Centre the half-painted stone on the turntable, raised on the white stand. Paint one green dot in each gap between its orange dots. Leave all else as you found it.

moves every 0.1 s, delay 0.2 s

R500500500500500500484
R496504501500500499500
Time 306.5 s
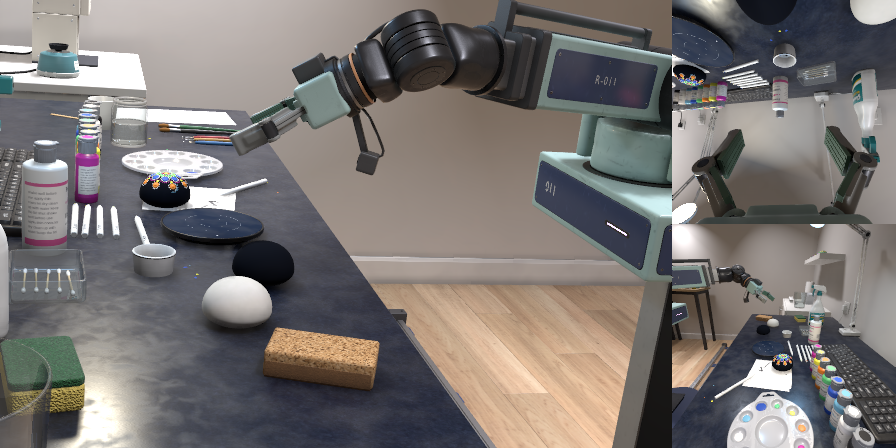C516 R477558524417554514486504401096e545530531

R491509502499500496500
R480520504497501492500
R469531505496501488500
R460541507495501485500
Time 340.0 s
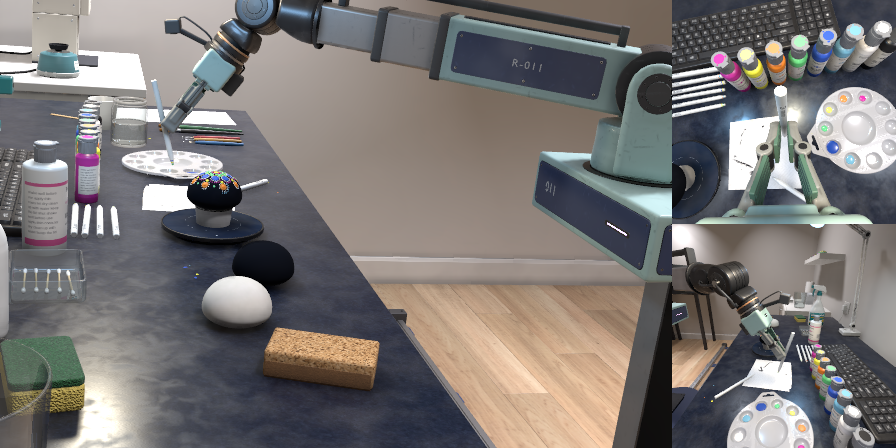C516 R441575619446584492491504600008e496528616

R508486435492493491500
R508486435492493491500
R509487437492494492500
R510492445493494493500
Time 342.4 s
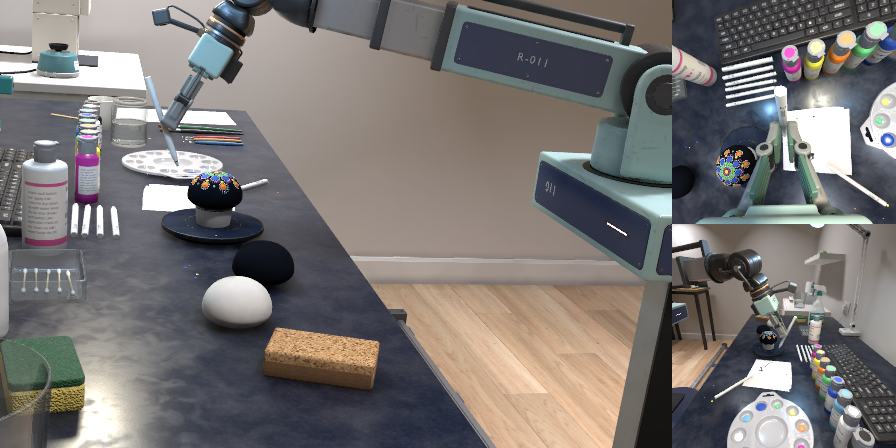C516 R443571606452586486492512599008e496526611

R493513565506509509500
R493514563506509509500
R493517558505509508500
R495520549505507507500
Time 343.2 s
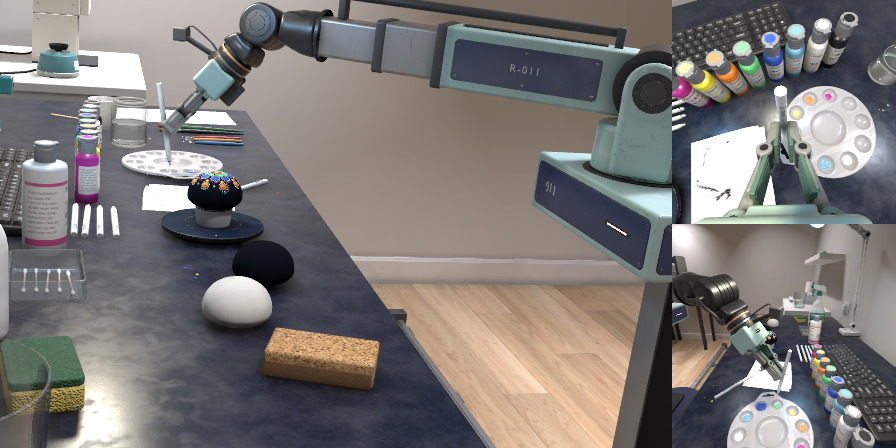C516 R438582643436576505509501600008e498540632

hold
hold
hold
hold
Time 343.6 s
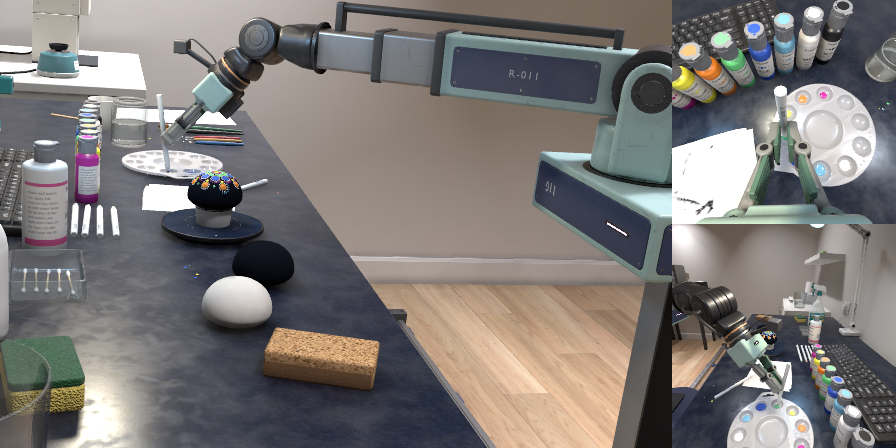C516 R438586645435576506509500600008e498542633

R501496499
R501491497
R503484491497500499500
R505479482494501499500
R508479469490502498500
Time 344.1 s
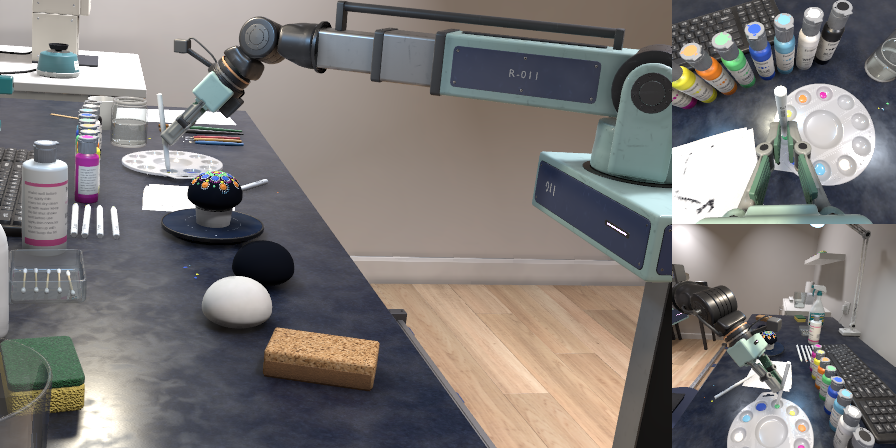C516 R438585645436576506509500600008e498540632

R511481458487502497500
R513483451485502496500
R515485448484502495500
R515486447484502495500
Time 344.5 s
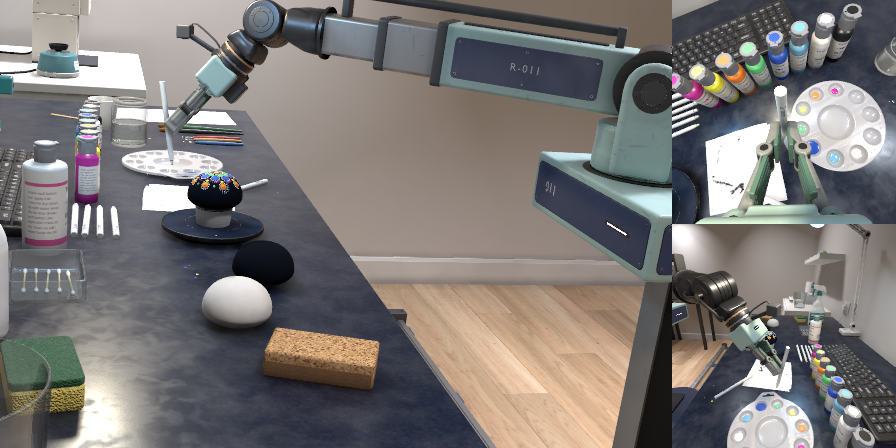C516 R441578634438578498512512599008e500533626

R515487446483502494500
R515487446483502494500
R515487446483502494500
R515489446484502494500
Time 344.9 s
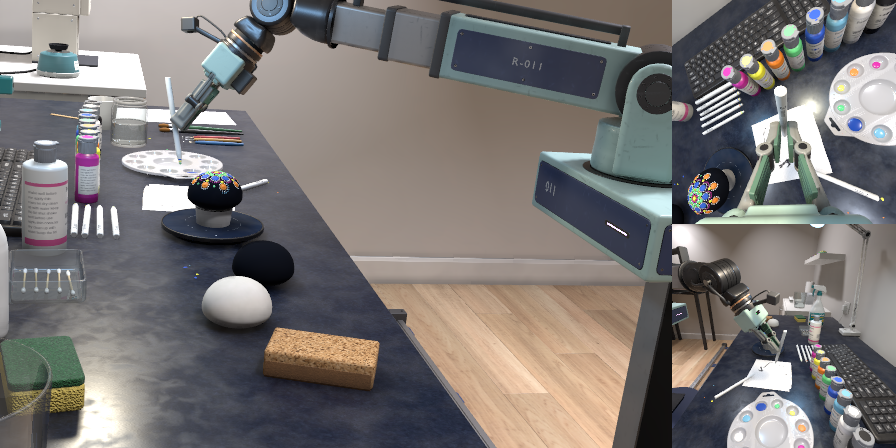C516 R447573616443581485516529594008e503528617

R515491448485502494500
R514495454487502495500
R514499462490501496500
R512504473
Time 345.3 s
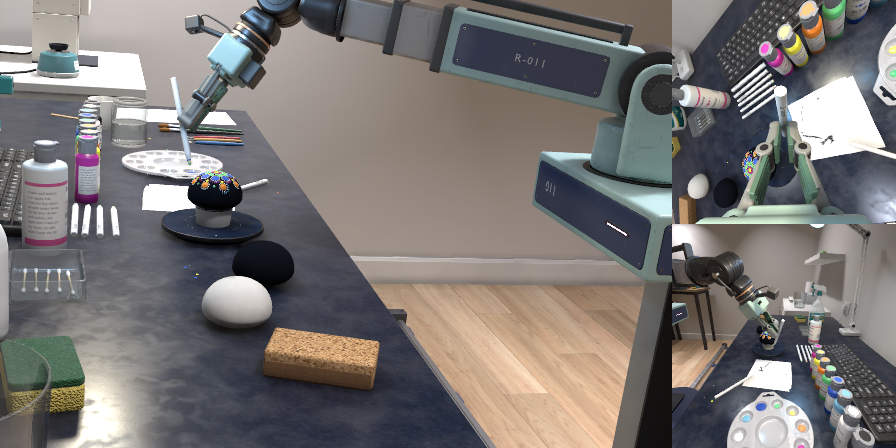C516 R452569598448581472521544587008e506526609

R509506483497500499500
R506505491
R503504496
hold
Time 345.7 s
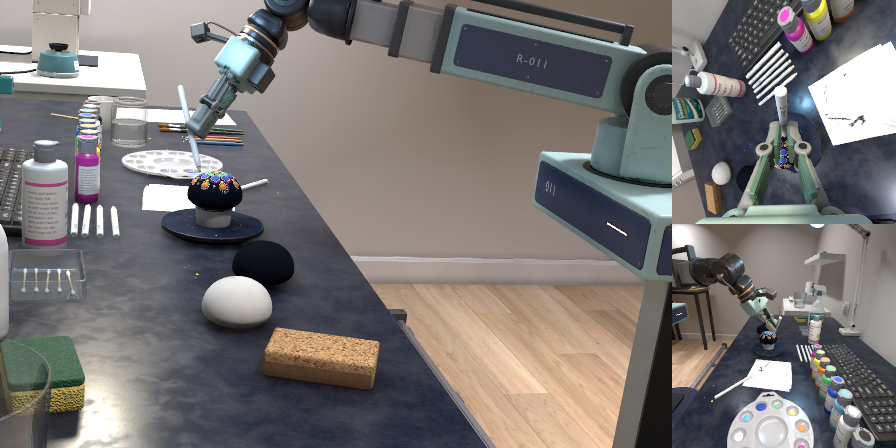C516 R456570590451580467523549584008e509527604

hold
hold
R499498502
R496496506
R491494516503501500500
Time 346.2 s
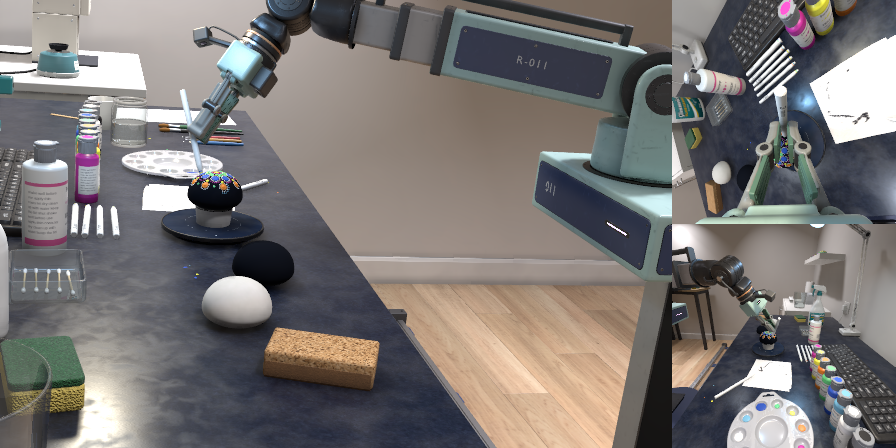C516 R457571589450580467523549584008e510528604

R487494528506502501500
R485498541510503502500
R484504551513504504500
R484509557516505504500
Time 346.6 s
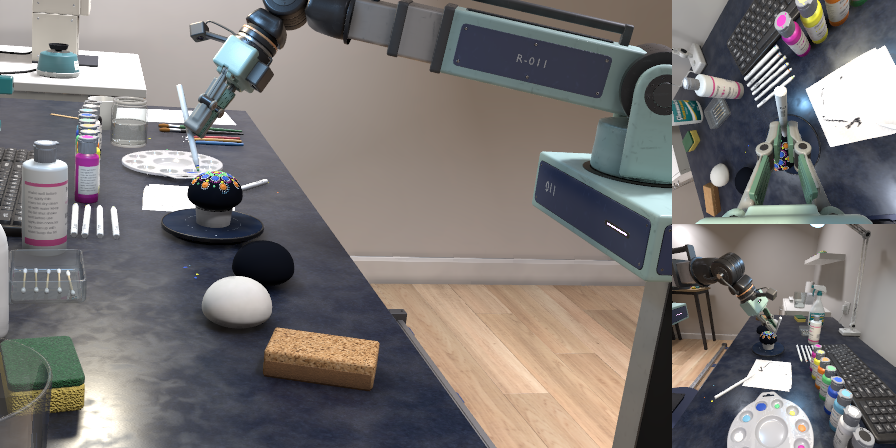C516 R454569595450581470524546585008e506526608

R484511559517506504500
R485511559518506504500
R485512559518506504500
R485513560518505505500
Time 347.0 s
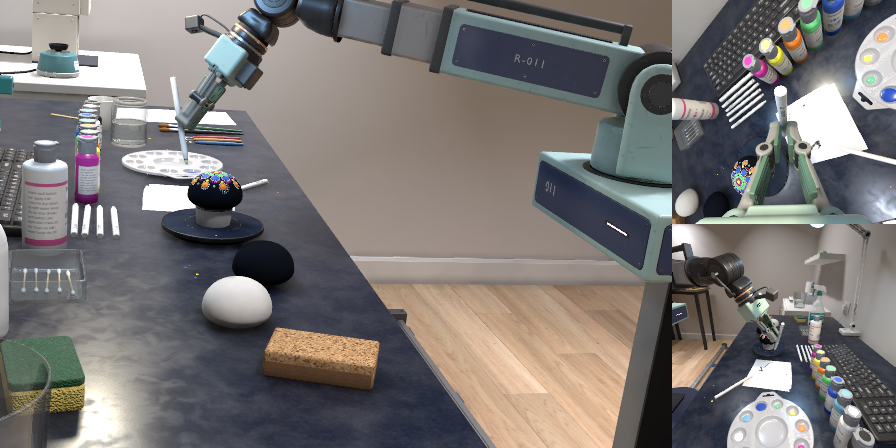C516 R448572614444582488527532591008e503528616

R484514559517505505500
R485517555516505504500
R487521548513504503500
R490523535510503502500
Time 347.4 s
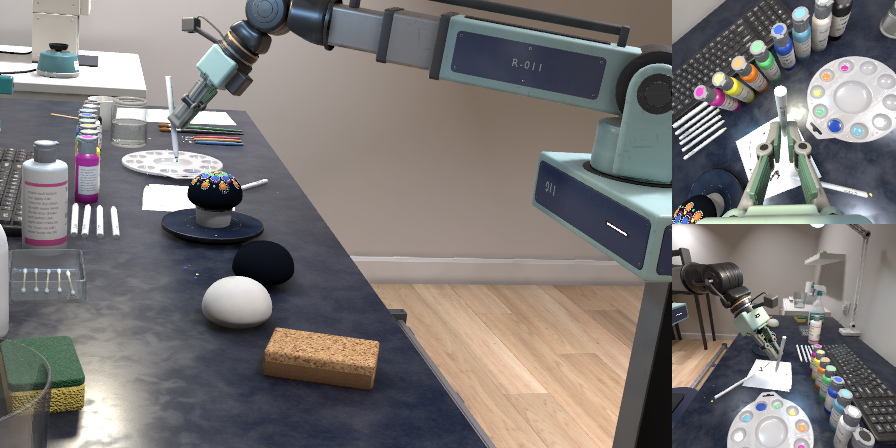C516 R442576634439579507531515594008e500533623

R494524523
R497519511
R499513505
hold
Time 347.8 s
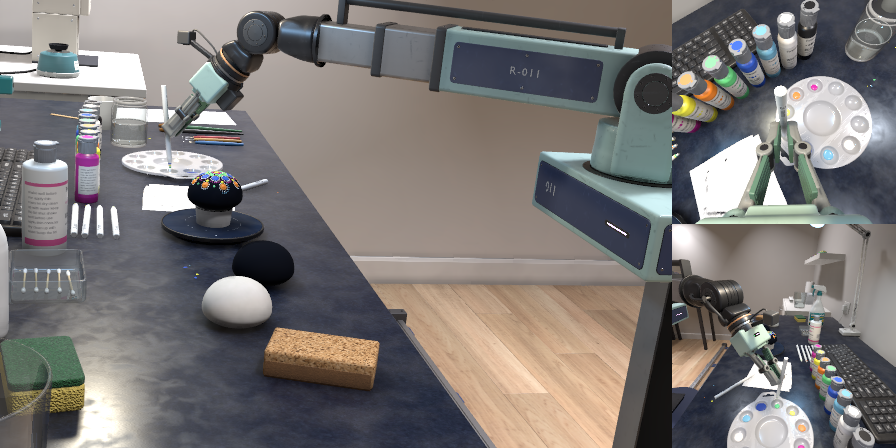C516 R438584645438576517534506594008e497541628

hold
hold
R500496500
R501491498499501500500
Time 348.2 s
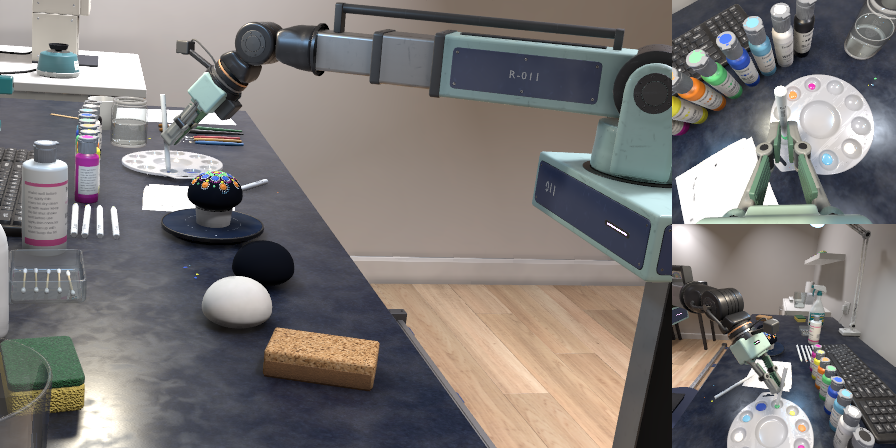C516 R438586646438576518534506594008e497542628

R505484492497502501500
R509480483493503501500
R516479472489504501500
R521482462484506500500
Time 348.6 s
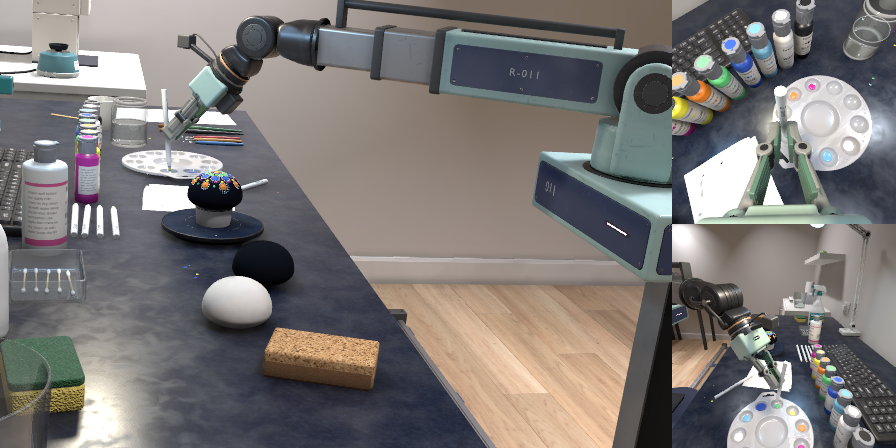C516 R439582644438577516536509593008e499538627

R525484455482507500500
R526486452480508499500
R527487452480508499500
R527488451479508499500
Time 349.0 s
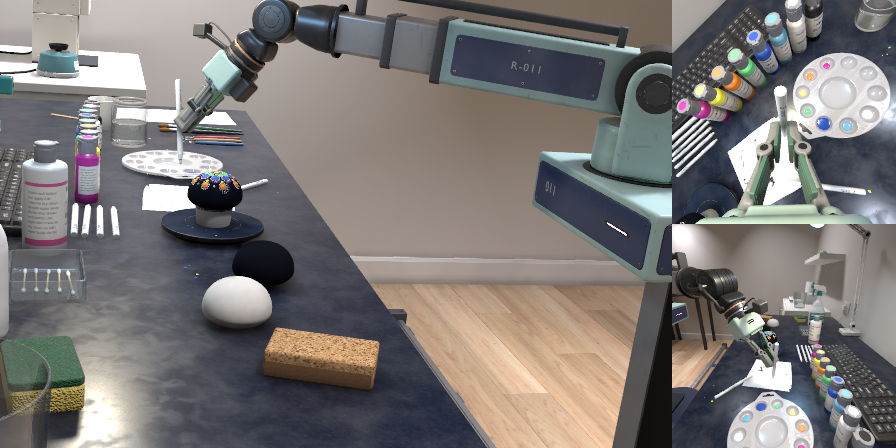C516 R448576630439579506543526586008e506532620

R527489450480508498500
R527489450480508498500
R526491450480508497500
R525493452481508497500
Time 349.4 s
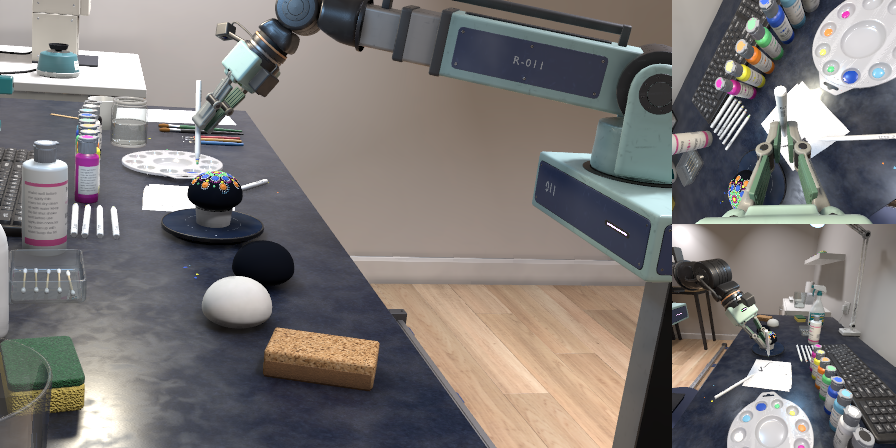C516 R457572614441580493552544573008e515529612

R521497456484506497500
R516500462488505498500
R510505472
R505507481496501499500
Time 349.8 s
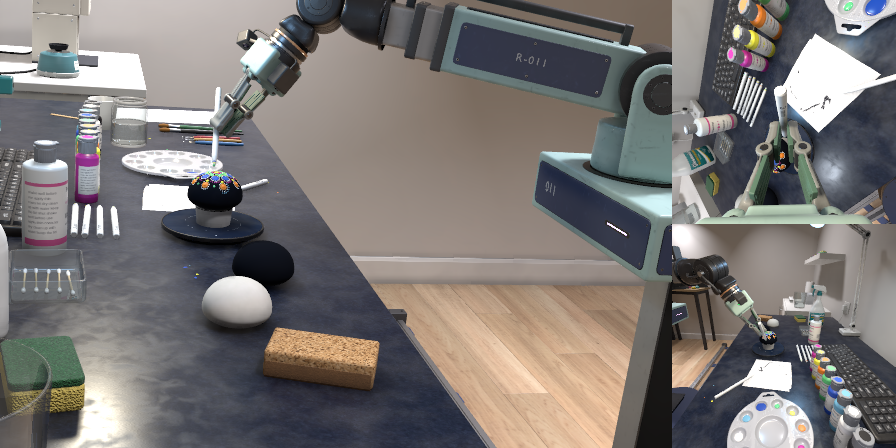C516 R465570598443580483559555559008e522528604

R501506490
R500503495
R500501498
hold
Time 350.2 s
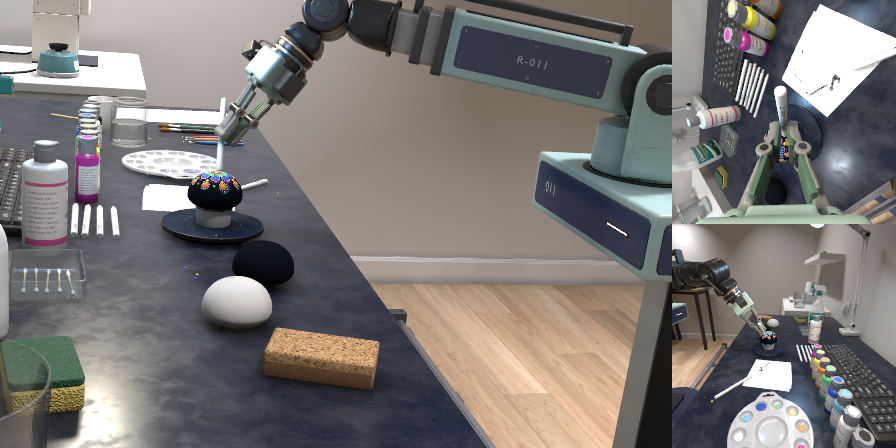C516 R466572593443580480560556557008e523529601

hold
R499498503
R499496507501500500500
R495494518504501500500
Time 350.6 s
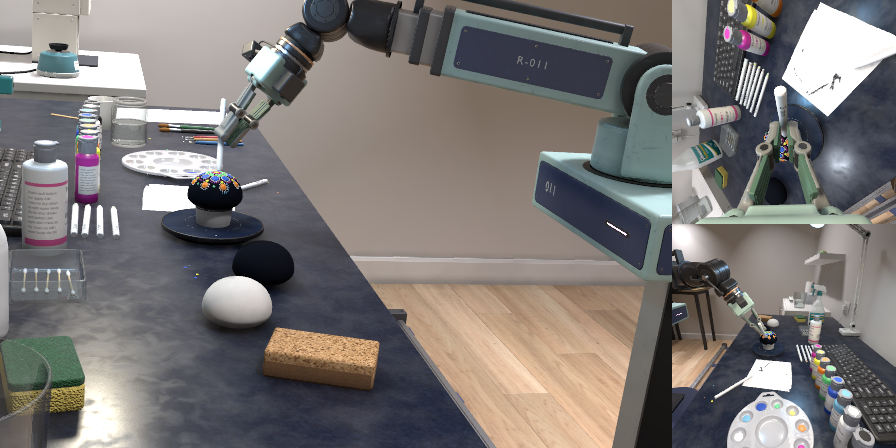C516 R467572593443580480560556557008e523529601

R491494528507501500500
R484498540512502499500
R478502548516502499500
R474506553520503498500
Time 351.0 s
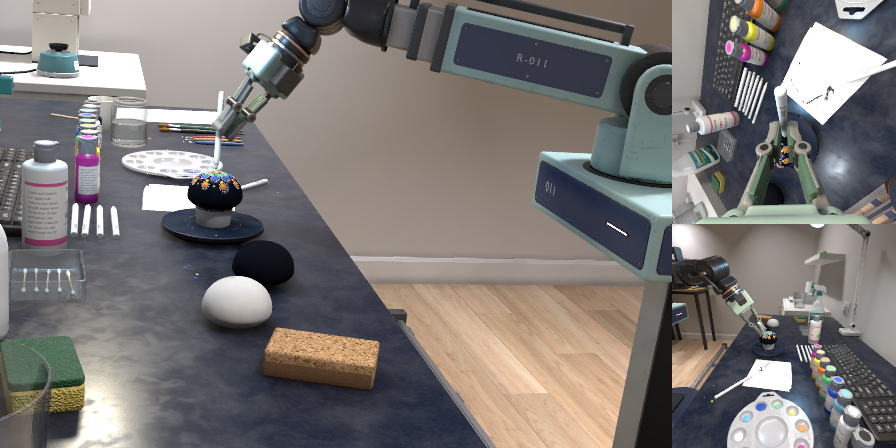C516 R464570601443581486561552560008e520527605

R472508554521503498500
R472510555522503498500
R471511554522503499500
R471512554522503499500
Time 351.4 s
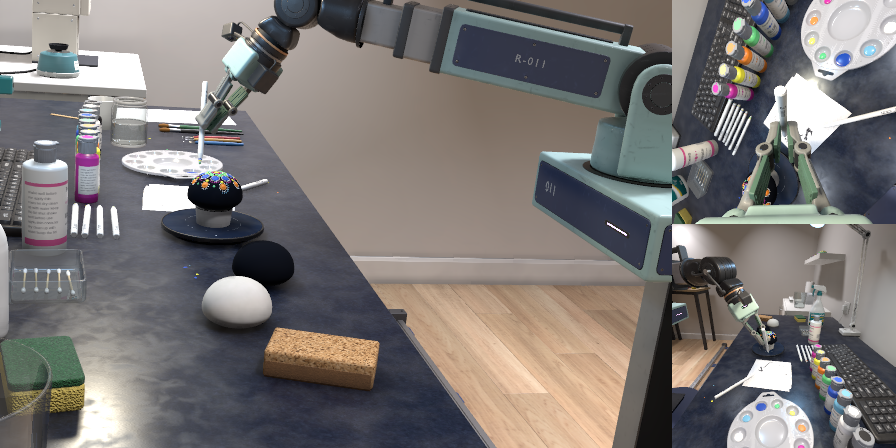C516 R454573619445583507563536568008e510528610

R471513552521503498500
R473515549519503498500
R476519543516502498500
R483523533511501499500
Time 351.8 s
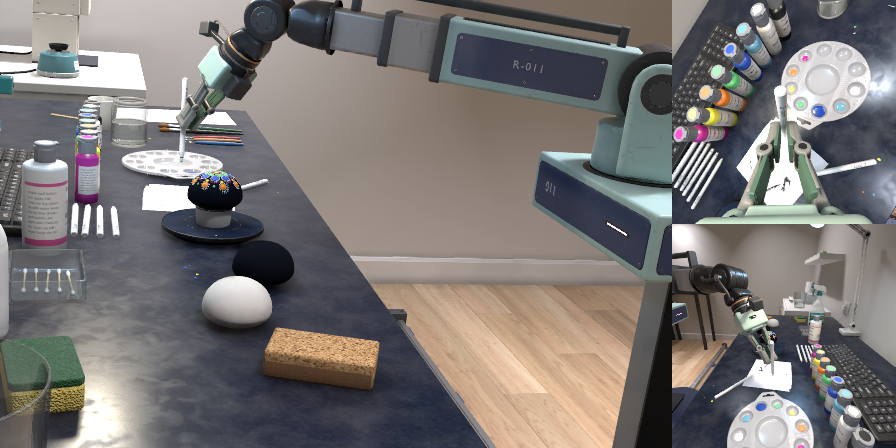C516 R444577637446579529566518573008e499533615

R489524522507501500500
R495519511
R498512504
hold
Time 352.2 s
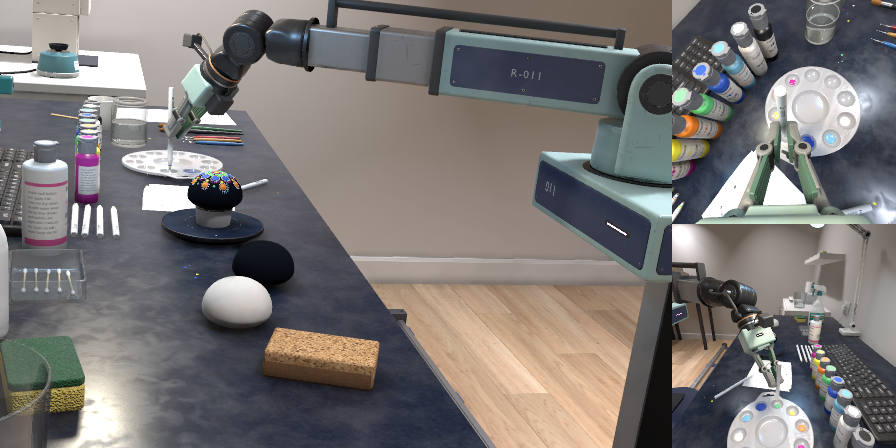C516 R439585646447576538567510573008e493541618

R500502500
hold
hold
hold
R501495499
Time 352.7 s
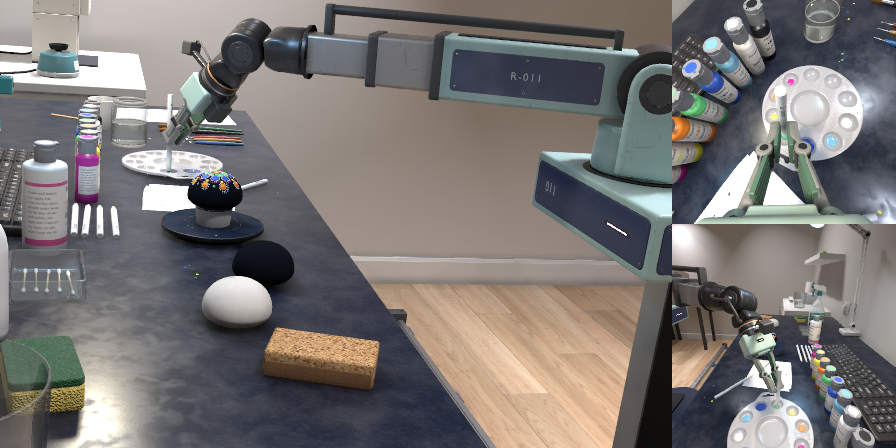C516 R439586646447576538567510573008e493543619

R502490497499501500500
R508483489497504501500
R514479479494508501500
R523479466491514503500
R531482456488518503500
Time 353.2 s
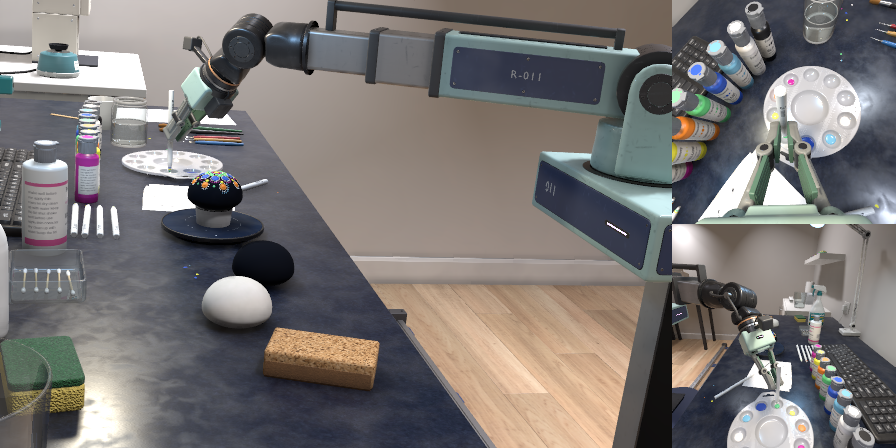C516 R440583644448576538569512571008e495538616

R536485448486521504500
R538486446486522504500
R539487444486523504500
R539487443486523504500
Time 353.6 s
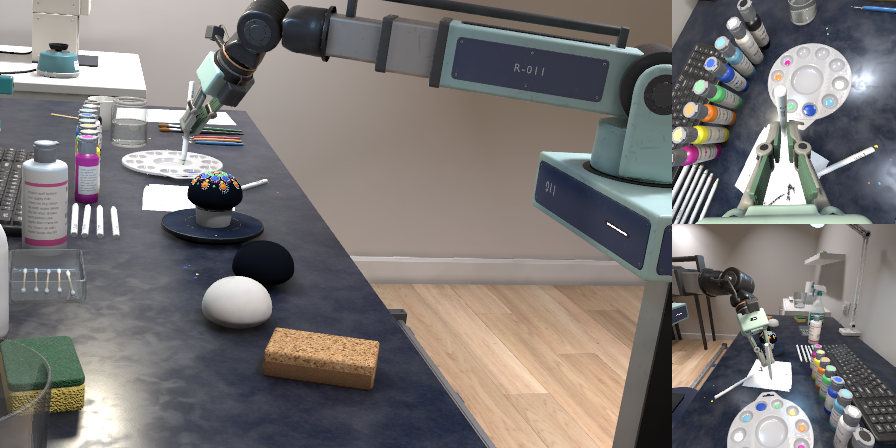C516 R451576630453580537581523553008e504532603

R539487442487523504500
R539488442487523504500
R539489442488523504500
R537490443488523504500
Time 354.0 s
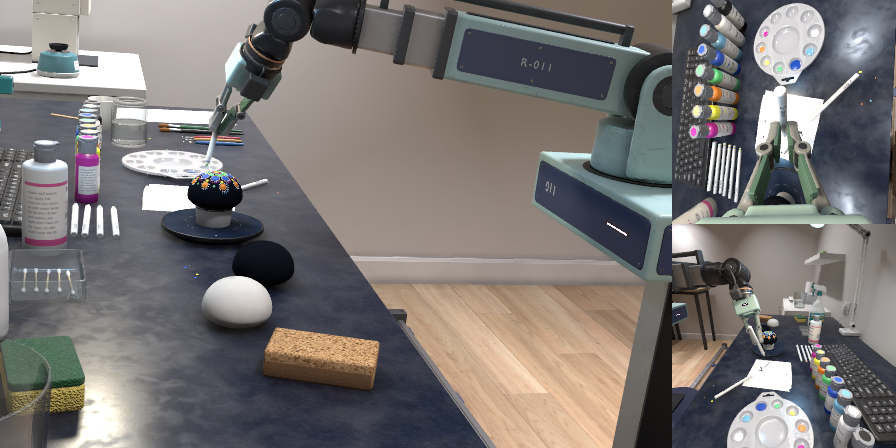C516 R465572611459584536591534525008e514527587

R529493449490520503500
R520498456492516502500
R508503469495510501500
R500506479
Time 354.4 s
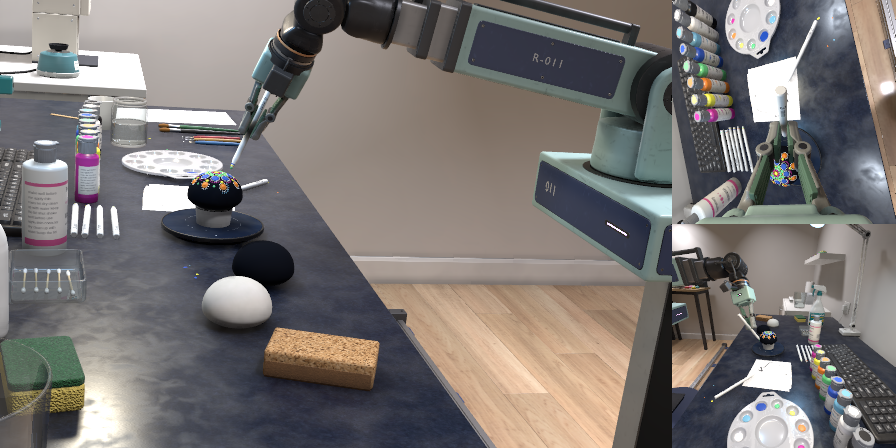C516 R477569592464586535592539497008e522523574

R496506489
hold
R498502498
hold
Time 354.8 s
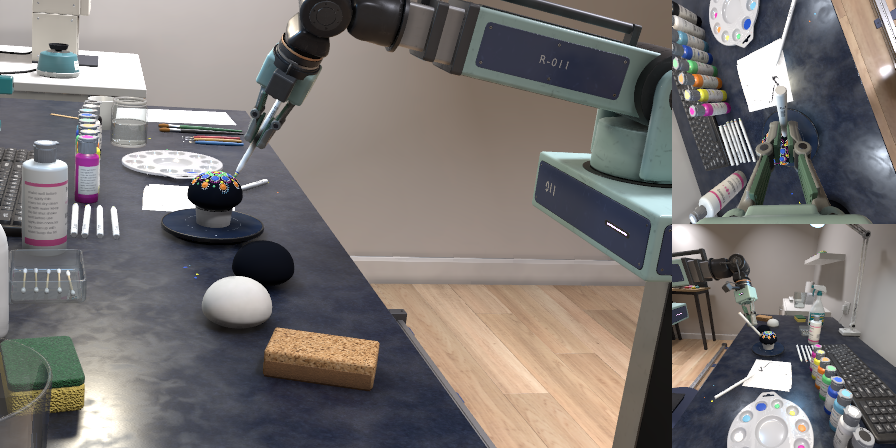C516 R478570585466587535591540490008e521524569

hold
hold
R501499502
R502497505
R501495515501498499500
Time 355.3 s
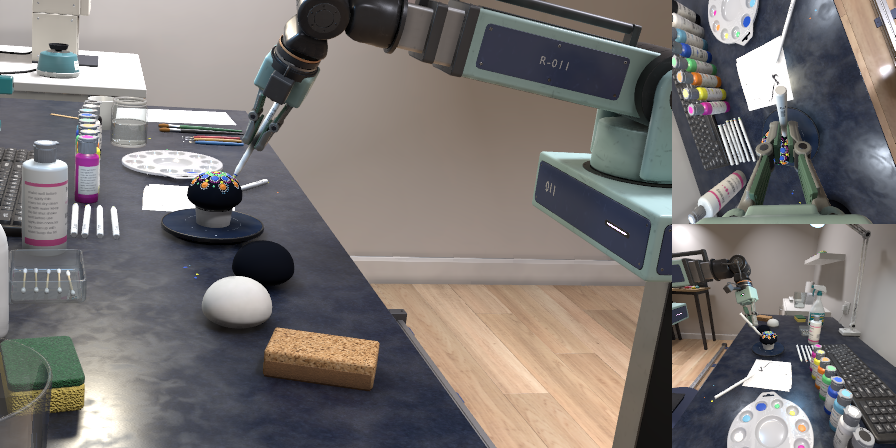C516 R478570585466587535591539490008e521524569

R497494525503496499500
R487498538506492498500
R477503547509490497500
R468507553511488496500
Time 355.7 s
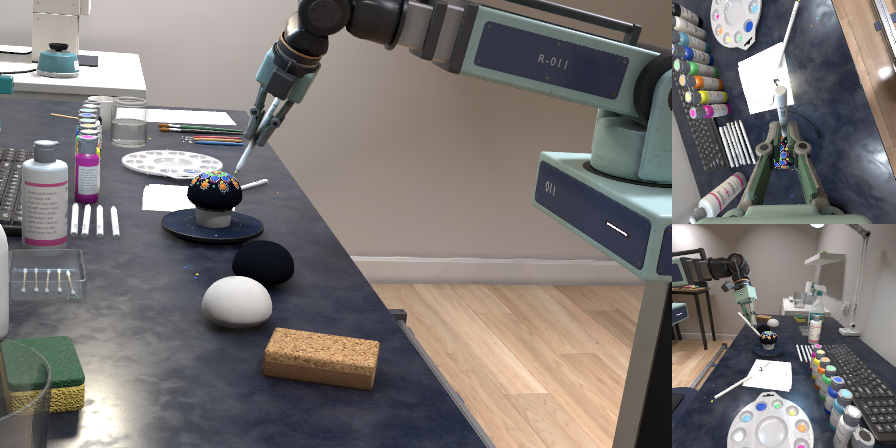C516 R477569590466587535592539493008e520523575

R464509555512487495500
R463510556512486495500
R463511556512486495500
R463511556513487495500
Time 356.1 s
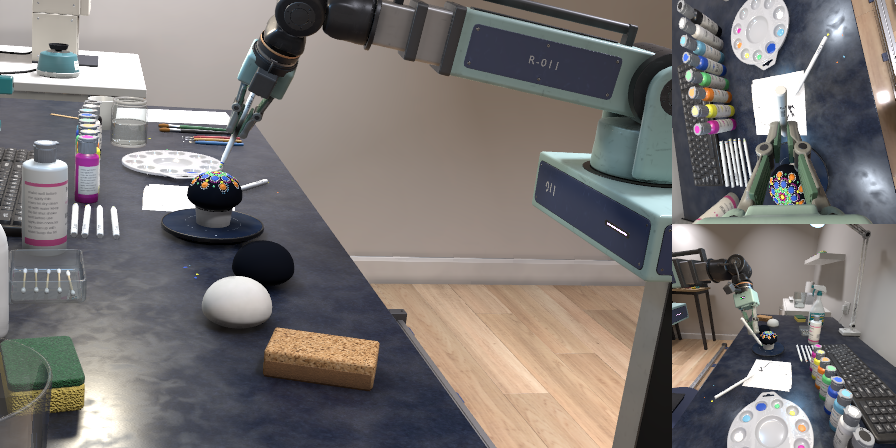C516 R466571608464584541593534511008e510527587

R463511556513487494500
R463511556513487494500
R464512554512487494500
R467516549511489495500
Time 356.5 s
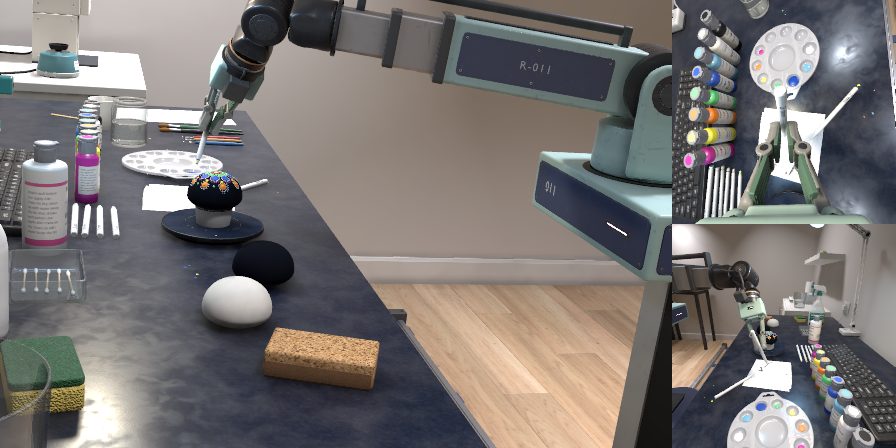C516 R453575627463580547592525530008e498532599

R472519542509491496500
R480522530506494497500
R488521518
R495517509
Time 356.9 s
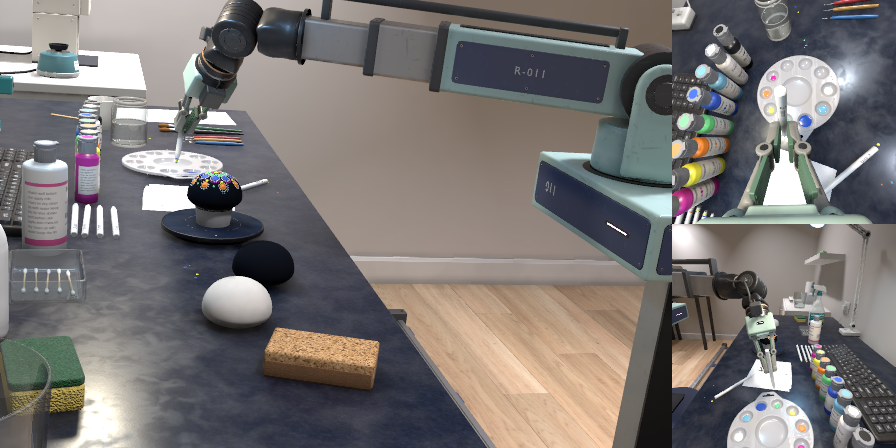C516 R442581643461576552588516544008e488539610

R498511503
hold
R500502500
hold
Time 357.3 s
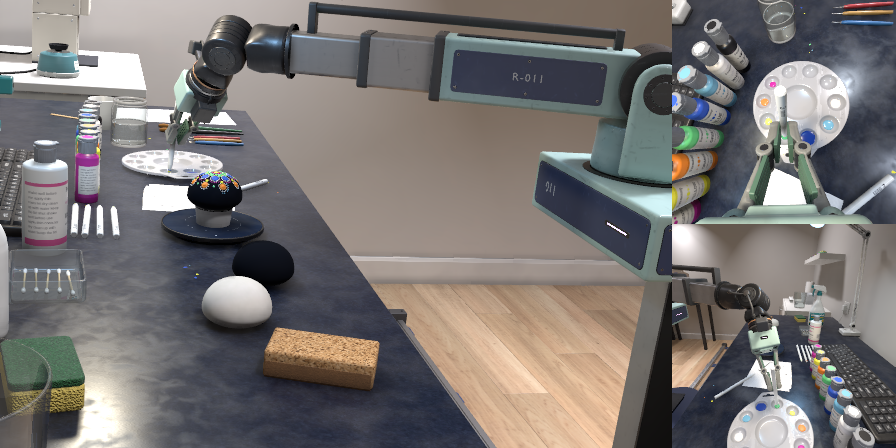C516 R440586646461576552588514546008e486543612

hold
hold
R500495499
R502489497500501500500
R508483488498504502500
